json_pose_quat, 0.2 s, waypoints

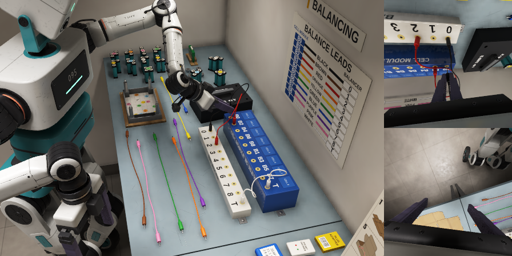R 380 -400 193, 9 0 -100, 0 100 0, 128. L 573 289 130, 60 50 -63, -65 76 -1, 10. Base. Camera 730 -879 982, -19 75 -63, 97 25 0
{"right": {"position": [0.380, -0.400, 0.193], "rotation": [0.046, 0.002, 0.999, -0.001], "gripper": 0.128}, "left": {"position": [0.573, 0.289, 0.130], "rotation": [0.406, -0.312, 0.847, 0.144], "gripper": 0.010}, "base": [0.000, 0.000, 0.000]}

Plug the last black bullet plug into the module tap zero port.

{"left": {"position": [0.574, 0.289, 0.125], "gripper": 0.001}}
